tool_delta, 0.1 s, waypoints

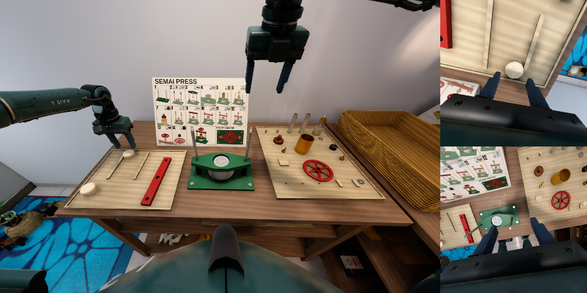R 113 138 381, 1 99 16, 100 -1 -2, 70. L -389 398 452, 1 100 0, -100 1 1, 54. Base. Head 2 42. Camera 466, 0 67 74, 100 0 0

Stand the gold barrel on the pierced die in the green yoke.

R523589555500509500500 L500499499500500500500 B501500500 E498501
